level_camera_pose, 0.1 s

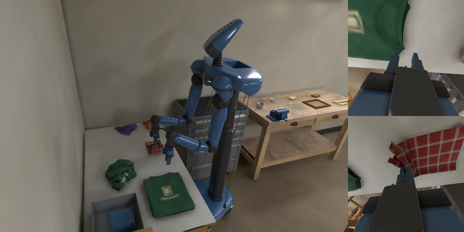R -119 1101 1536, 2 100 -7, -25 8 96, 4. L -12 1079 1289, -8 100 -1, -24 -1 97, 35. Base. Camera 1206, 1 48 88, 100 -3 0
R470775634502600493475508596004 L497770572492600499476499597035 B500500500

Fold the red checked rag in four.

R468773640504599487475513596004
